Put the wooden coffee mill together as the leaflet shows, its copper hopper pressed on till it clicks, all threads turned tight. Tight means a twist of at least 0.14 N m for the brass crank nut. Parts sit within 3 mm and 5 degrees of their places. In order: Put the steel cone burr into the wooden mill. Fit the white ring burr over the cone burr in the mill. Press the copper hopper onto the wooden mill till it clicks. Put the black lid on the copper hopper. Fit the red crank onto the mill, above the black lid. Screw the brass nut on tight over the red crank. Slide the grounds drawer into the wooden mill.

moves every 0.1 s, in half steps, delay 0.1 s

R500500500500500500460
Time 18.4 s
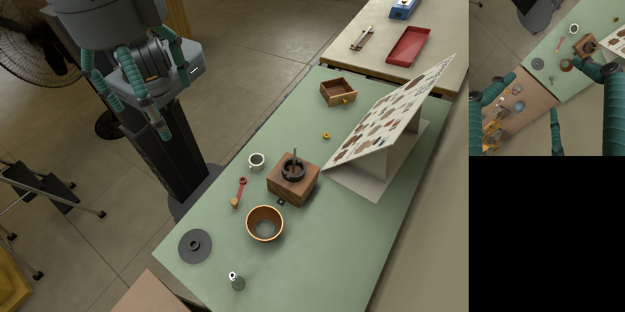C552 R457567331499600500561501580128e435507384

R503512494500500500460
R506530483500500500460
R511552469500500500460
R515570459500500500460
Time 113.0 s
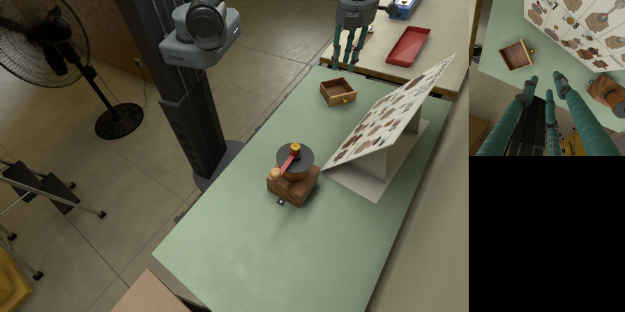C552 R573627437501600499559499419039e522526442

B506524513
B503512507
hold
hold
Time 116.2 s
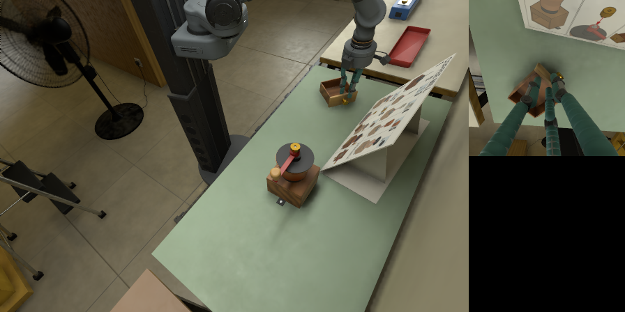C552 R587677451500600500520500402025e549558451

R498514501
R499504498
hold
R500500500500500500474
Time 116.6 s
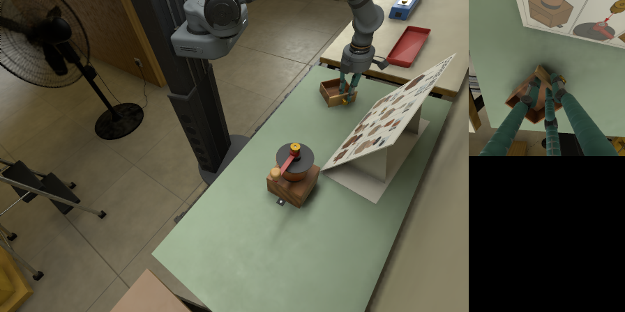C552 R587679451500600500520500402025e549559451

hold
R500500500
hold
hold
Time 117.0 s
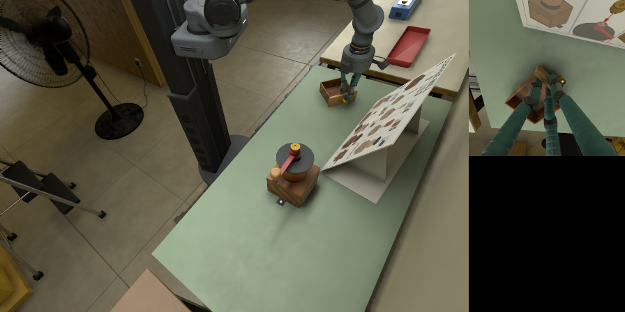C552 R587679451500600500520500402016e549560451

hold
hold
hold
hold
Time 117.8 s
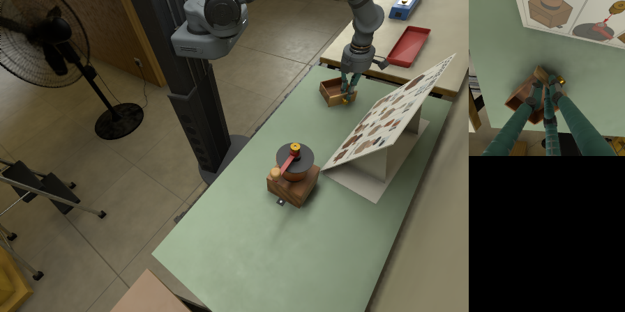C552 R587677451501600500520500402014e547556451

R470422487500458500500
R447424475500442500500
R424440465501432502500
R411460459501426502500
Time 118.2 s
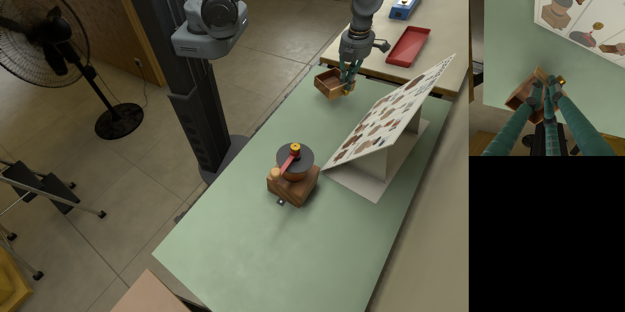C552 R578661447501600500552499415014e536542447

R410474457501422502500
R411486459499422503500
R414494459499422503500
R417500460501422502500
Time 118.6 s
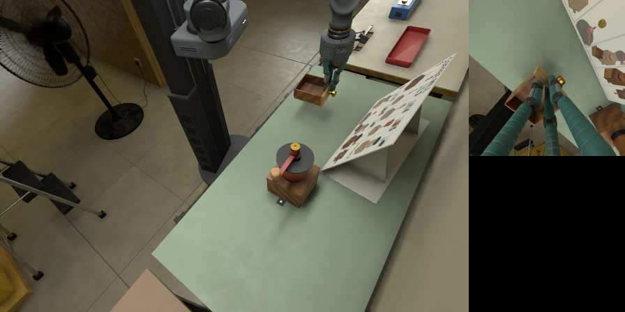C552 R559656438501600500590499457014e523533441

R422502462501424502500
R424506461499422503500
R425508462499422503500
R425510462501422502500e452498470
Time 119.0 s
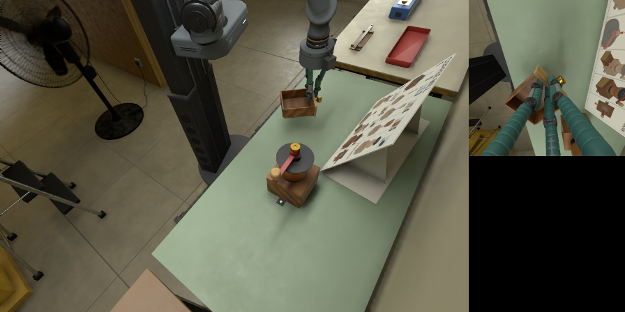C552 R542657430501600500599500514014e514531434

R425510462500422500500e457502469
R427510461500424500500e463500468
R429512460499424503500e468500468
R429514460499422503500e467502466
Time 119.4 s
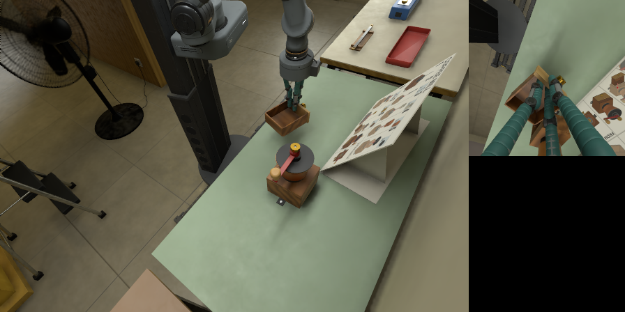C552 R526660421501600500576499566014e505531428

R429516460500422500500e458506464
R426516460500422500500e461508460
R425518458498422501500e461510460
R427520457498420501500e450516462
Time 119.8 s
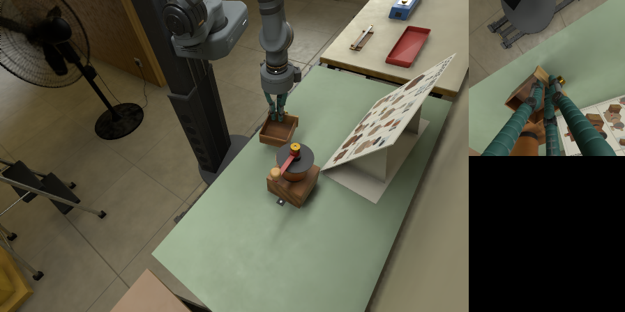C552 R511663413501600500527500596014e496532419

R426520455499420503500e447518461
R423522450498422501500
R422524446500422500500
R421526439500422500500
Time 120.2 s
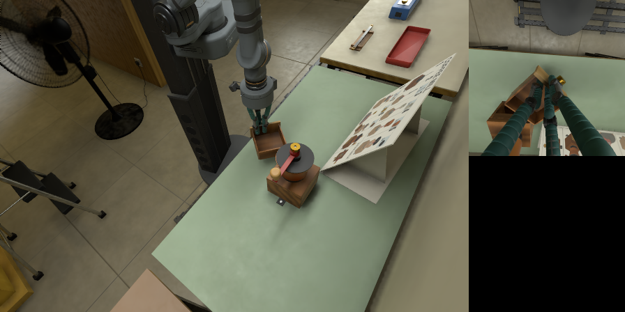C552 R494668403501600500469501595014e486536407

R426528427498424501500
R433528421498432501500
R455526418498440501500
R494516430497460502500
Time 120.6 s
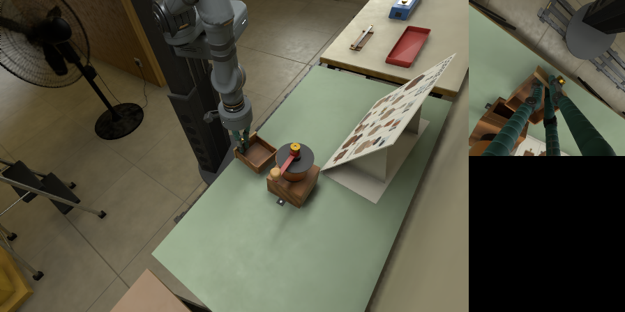C552 R479675389501600501425500566014e474543392

R522504450497480502500
R523496475497492502500
hold
hold
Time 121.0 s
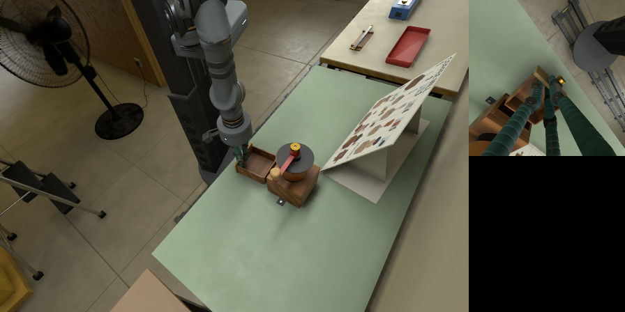C552 R481677380500600500416500554014e477544389

hold
R503500501
hold
hold
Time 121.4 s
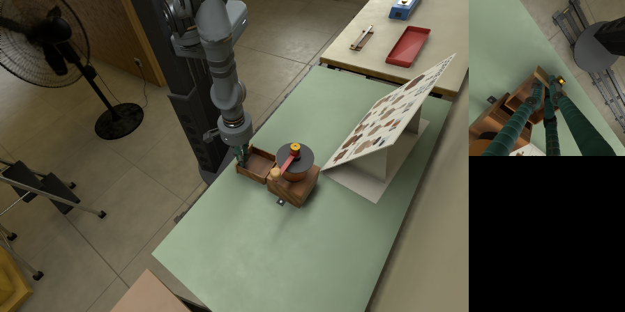C552 R481676380500600500416500554014e477544389

R499498498
hold
hold
hold
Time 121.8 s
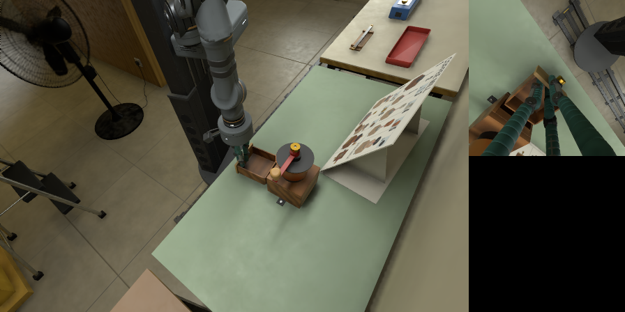C552 R481676380500600500416500554014e477544388

R500500500
R503500498499500498500
R509500495501498497500
R510498494
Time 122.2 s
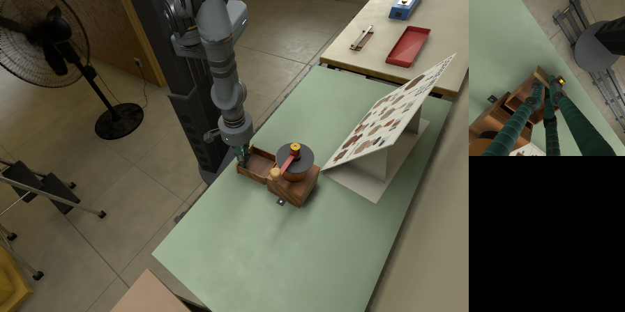C552 R482676379501600500416501554014e478544387

R510500494
R509498492
R508498493
R509498492
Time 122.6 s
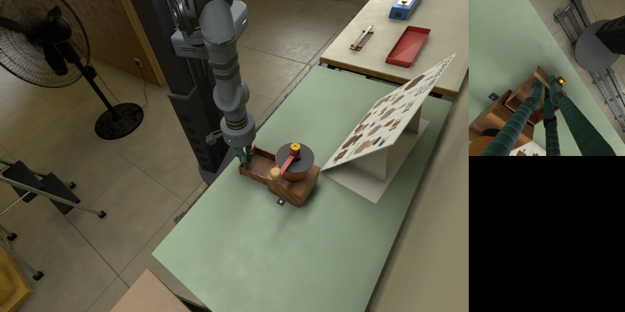C552 R484676378501600500415501553014e480544386

R510500490
R507500489
R504498491
R506498490499502498500
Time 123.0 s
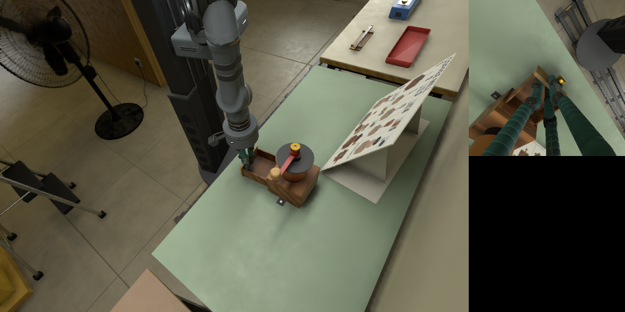C552 R485676376501600500415501553014e482544385

R508498491499504498500
R511498491500506500500
R512496493500508500500
R513496495500508500500
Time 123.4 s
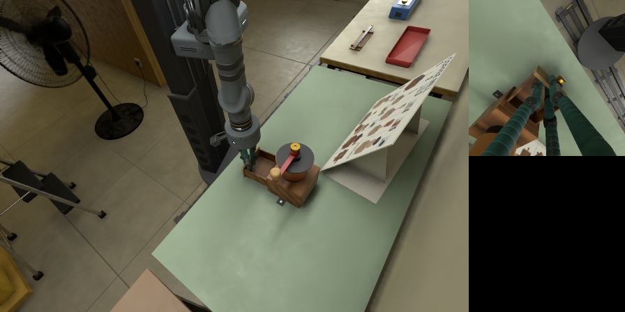C552 R488676376502600499417502555014e484544385

R511498496500508500500
R509498495
hold
R501498497502502499500
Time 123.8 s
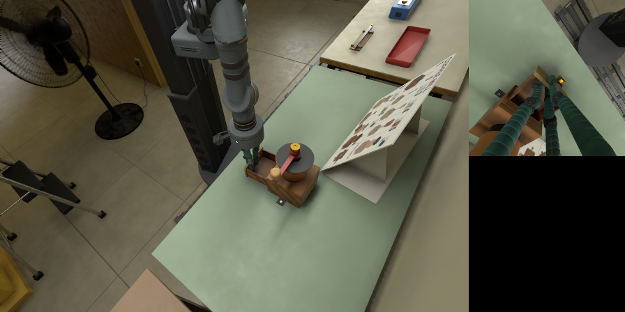C552 R489676375501600498419502558014e486544386

hold
hold
R511498491502502499500
R522498485501504497500e514502504
R522498485e508502509
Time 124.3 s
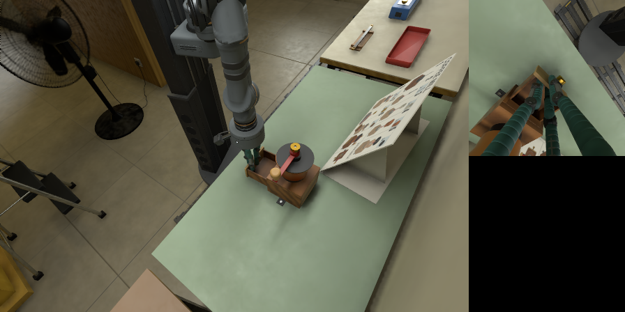C552 R491677375502600499419502559014e487544385

Re501502513
hold
hold
hold
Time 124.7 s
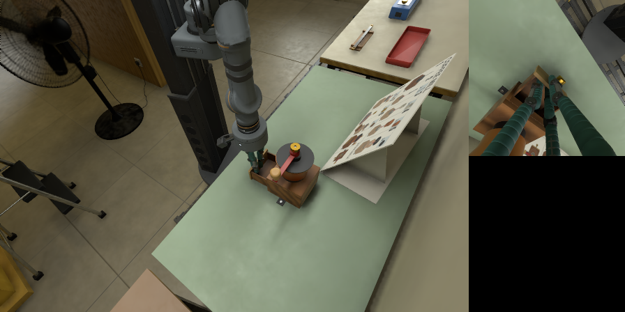C552 R493677374504600499420503559014e488545386

R496494500
hold
hold
R498498501
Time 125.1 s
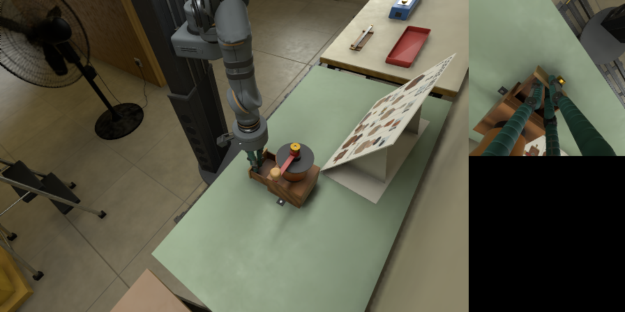C552 R492677374502600500420502560014e488544386

R486498508
R475498517501500502500
R479496512
R490498506498502501500
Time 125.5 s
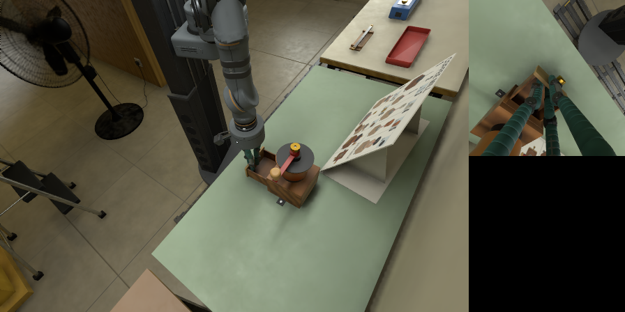C552 R489676377501600500420500559014e486544386

R498498501498502501500
hold
hold
R497498499
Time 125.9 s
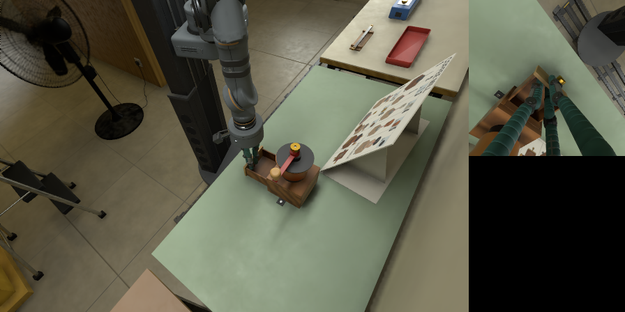C552 R488676377500600500420500560014e486544386

hold
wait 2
R500498500
hold
hold
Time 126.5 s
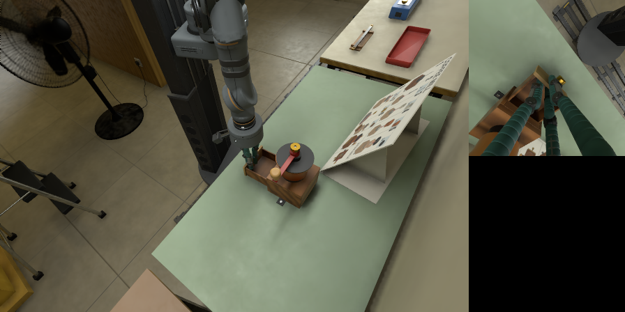C552 R488676377500600500420500560014e486544386

R498498501500500500500
hold
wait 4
R501498502
hold
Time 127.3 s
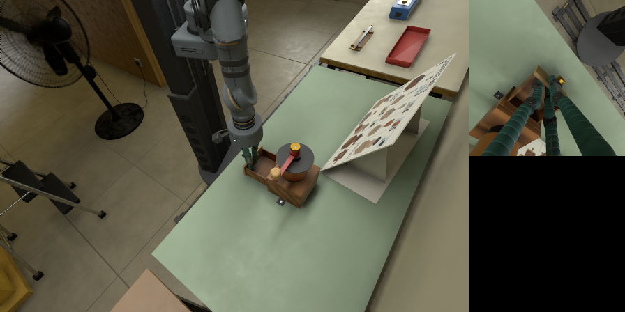C552 R488676378500600500420500560014e486544386

hold
R503498498
R506498494
R512498493502500499500
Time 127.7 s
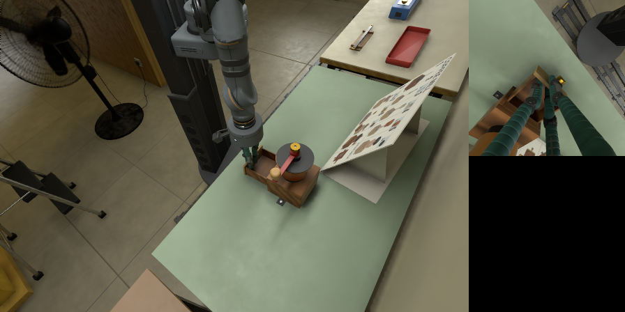C552 R488676378500600500420500560014e487544386

R516498491
R515498489
R515496489
R515496489
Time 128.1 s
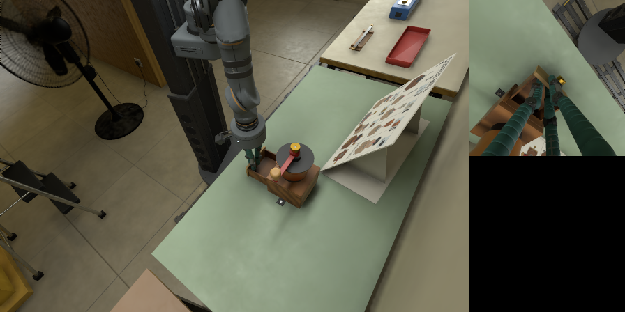C552 R491676376501600501420500561014e488544386

R515496489
R513496490
R509496492
R504496495502494503500
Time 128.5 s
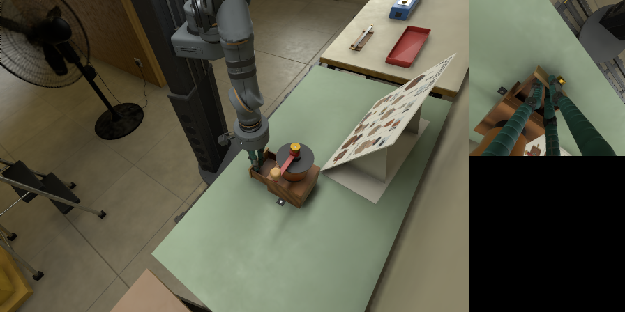C552 R493676375501600500422501562014e489544387

hold
hold
R517498486503494501500
R532500475
R537500472
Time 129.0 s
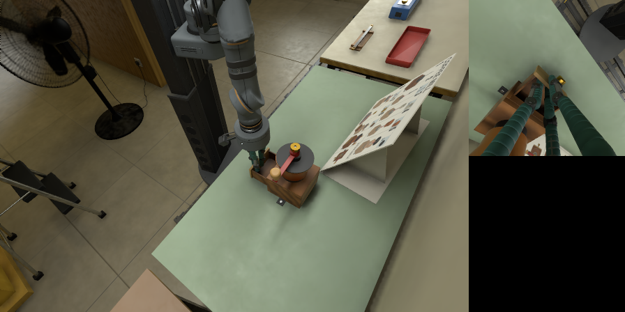C552 R495676373502600502421501562014e490546386

R531498478
R524498486
R516498488500492504512
R510500497
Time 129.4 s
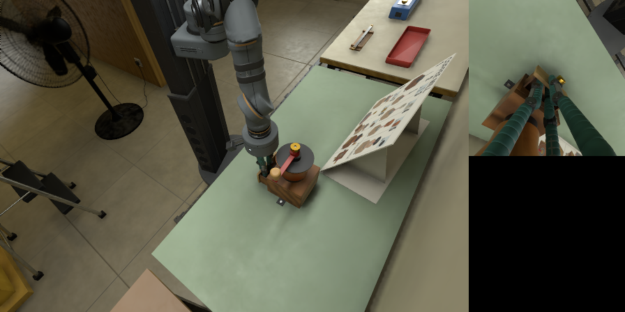C552 R500676368503600502421501561014e492547386

Re500500500
Re500498500
R497496499
R497480499
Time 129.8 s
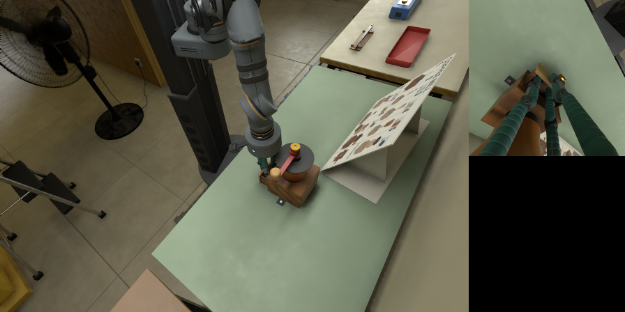C552 R501676368503600503420501560026e492547386

R498460501
R498454501
R495460503
R486476520
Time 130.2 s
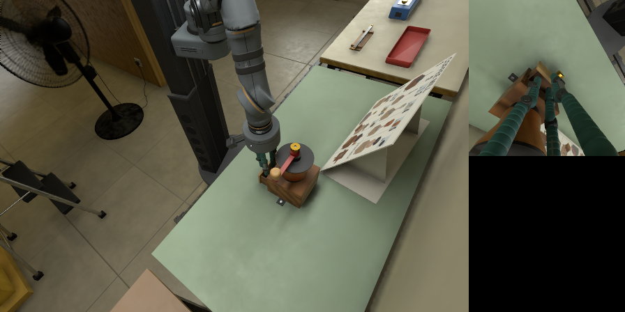C552 R501668368504600502420502560026e490540390

R480492533
R478510538
R483522535
R492534523
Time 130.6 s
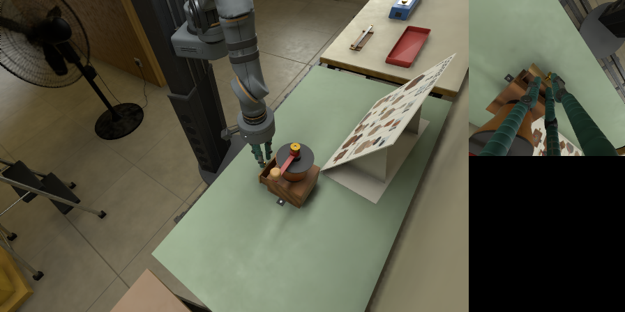C552 R497668375503600502420501560026e489538391

R502538508
R512526493
R522512483
R526504481
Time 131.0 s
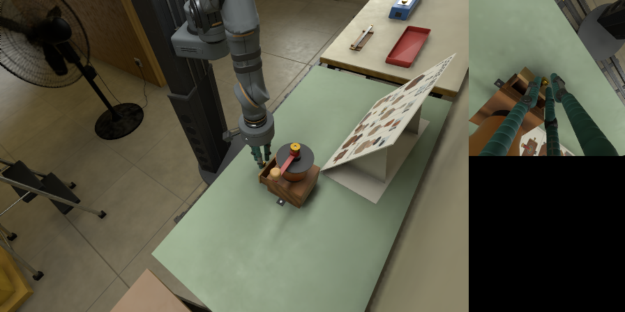C552 R498674376502600502420500560026e492543388

R528500481
R522500483
R515500489
R509498492
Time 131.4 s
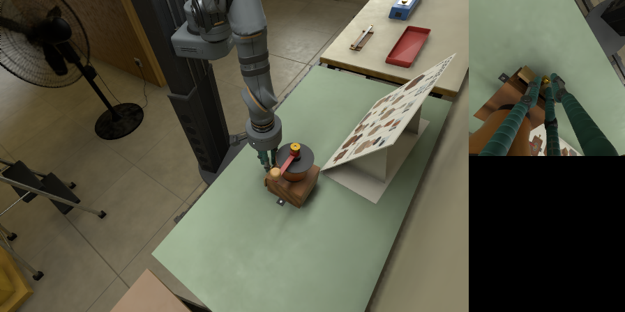C552 R503675373503600503420501560026e494545388

R506498494
R504500495
Re503500501
Re503500501
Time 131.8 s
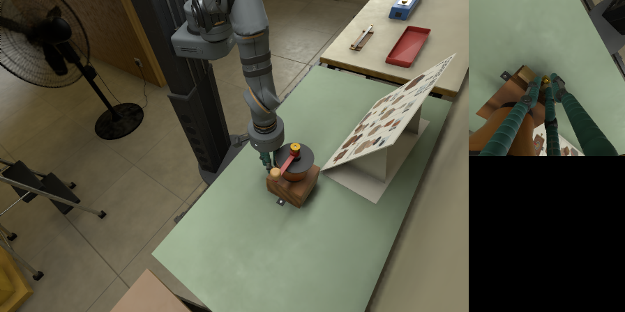C552 R504675372503600503420501560026e495545388

Re503498501
Re503498501
Re503498501
R498498501500500500500
R489490509
R478478515
R478462515
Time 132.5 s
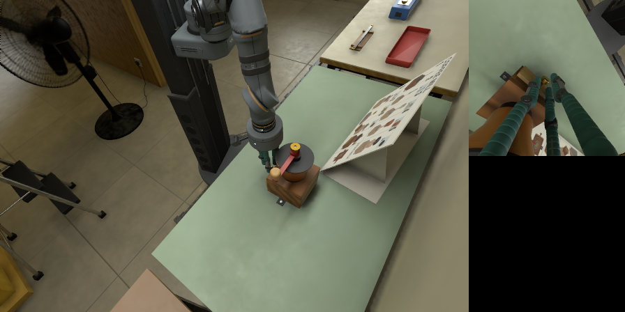C552 R502672373503600502420501560026e493542389

R487468510
R496486505502500499500e485488506
Re488500500
hold
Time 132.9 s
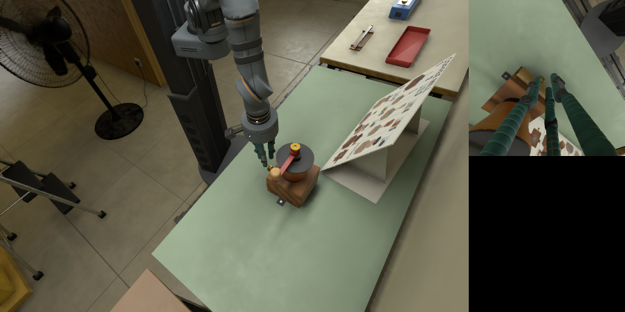C552 R500668374504600503420501560026e490538391

hold
R494482506500500496540
R487464510500500493540
R477444516504500486540
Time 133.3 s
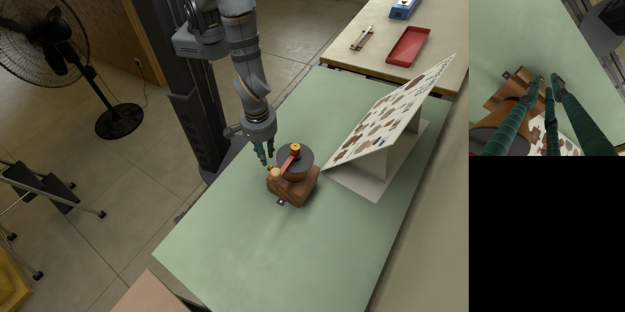C552 R499664375507600503420504560032e486535393

R474436519505500481538
R478444517504500484500
R485460513503500489500
R494480506
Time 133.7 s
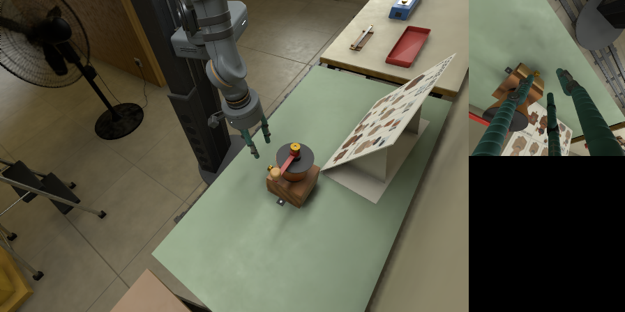C552 R494652379518598505421511560067e475526399

hold
hold
hold
hold
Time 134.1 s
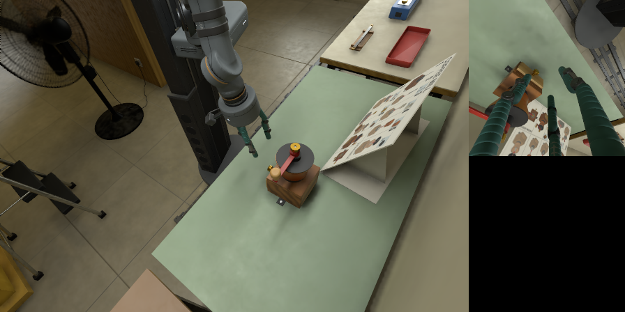C552 R494652379518598505421511561070e474525399

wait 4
R498500501
hold
R500500500
hold
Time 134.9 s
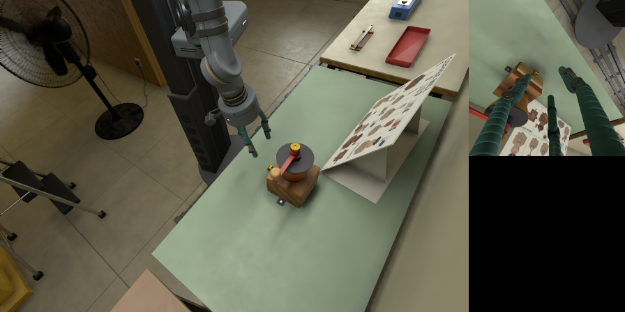C552 R494652379518598505421511561070e474525399

hold
hold
hold
hold
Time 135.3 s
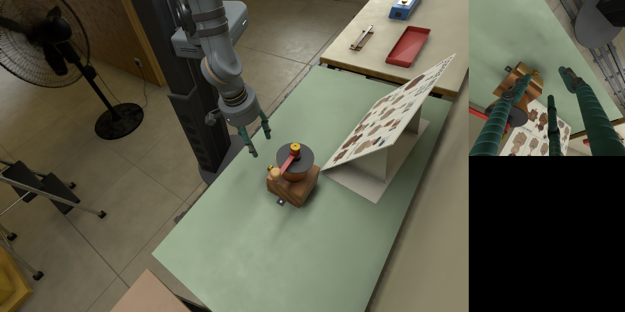C552 R494652379518598505421511561070e474525399

done
